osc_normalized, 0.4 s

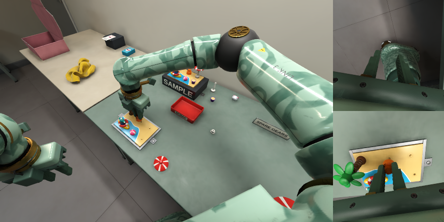R 536 -32 65, 0 0 -100, -81 -58 0, 15. L 380 226 93, -1 0 -100, 1 -100 0, 34. Base. Head -20 50. Camera 178 -26 495, 60 -22 -77, -34 -94 0

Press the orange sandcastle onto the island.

[0.005, -0.027, -0.121, 0.017, 0.008, 0.000, 1.00, 0.000, 0.000, 0.000, 0.000, 0.000, 0.000, 0.39, 0.000, 0.000, 0.000, 0.000, 0.000]
